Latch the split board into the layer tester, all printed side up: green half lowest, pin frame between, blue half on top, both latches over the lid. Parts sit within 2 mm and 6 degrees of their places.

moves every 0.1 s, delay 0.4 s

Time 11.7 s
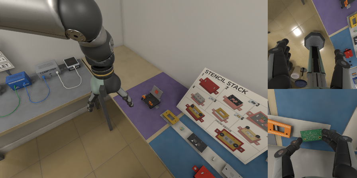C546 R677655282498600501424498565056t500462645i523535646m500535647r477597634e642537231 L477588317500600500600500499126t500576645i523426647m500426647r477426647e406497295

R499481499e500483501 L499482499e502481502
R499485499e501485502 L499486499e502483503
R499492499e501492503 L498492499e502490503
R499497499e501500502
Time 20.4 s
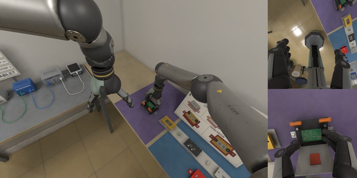C546 R532672381486599495445496584056t500462645i523534646m500535647r477597634e561571318 L478588317500600500600500499126t500576645i523426647m500426647r477426647e407499295

hold
Rt500501500m500498500
Rt500501500m500500501r500501500
Rt500499500i500501500m500501500
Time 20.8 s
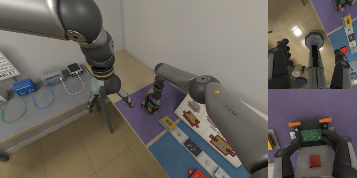C546 R532673381486599495445497584056t500462645i523534646m500536647r477597634e559571317 L478588317500600500600500499126t500576645i523426647m500426647r477426647e407499295

hold
Rt500498500i500502500m500501499r500500501
Rt500498500i500502500m500502500r500498502
Rt500496500i500504500m500503500r500499501
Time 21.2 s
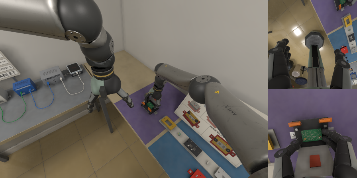C546 R532673381486599495445497584057t500462645i523534646m500536647r477597634e559571317 L478588317500600500600500499126t500576645i523426647m500426647r477426647e407499295

Ri500503500
Rr500501499
Rt500499500i500502500r500504497
Rr500505496
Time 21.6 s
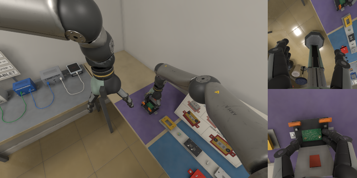C546 R532673381486599495445497584059t500461645i523536646m500538647r477596635e559571317 L478588317500600500600500499126t500576645i523426647m500426647r477426647e407499295

Ri500502501r500506495
hold
Rr500503497
Rr500502498
